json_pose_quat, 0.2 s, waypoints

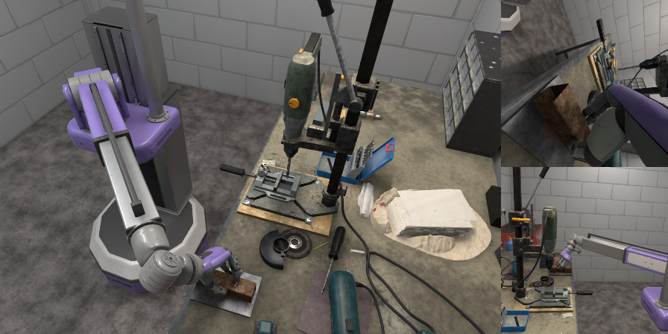R 464 669 906, -2 54 -84, -100 -3 0, 35, tips 16 16 122, 21 66 123, 4 67 123, -12 58 119, -28 59 108. Camera 840 853 1718, -67 -23 -70, -34 94 2
{"arm": {"position": [0.464, 0.669, 0.906], "rotation": [0.196, -0.689, 0.668, 0.203], "gripper": 0.035, "thumb": [0.016, 0.016, 0.122], "index": [0.021, 0.066, 0.123], "middle": [0.004, 0.067, 0.123], "ring": [-0.012, 0.058, 0.119], "little": [-0.028, 0.059, 0.108]}}

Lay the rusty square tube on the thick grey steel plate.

{"arm": {"position": [0.464, 0.669, 0.905], "rotation": [0.195, -0.689, 0.668, 0.203], "gripper": 0.036, "thumb": [0.017, 0.015, 0.122], "index": [0.022, 0.067, 0.123], "ring": [-0.012, 0.059, 0.119], "little": [-0.028, 0.060, 0.108]}}
